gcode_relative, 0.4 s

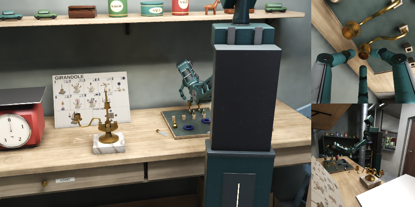R 672 160 105, 21 5 -98, -69 72 -11, 39, tips 0 -28 152, 24 14 152, -24 14 152. Base. Camera -1246 215 761, 94 7 -34, 7 -100 -1

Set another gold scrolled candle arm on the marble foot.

G91 G1 X0.7 Y0.3 Z-19.1 A0.0 B0.0 C0.0 S38.8
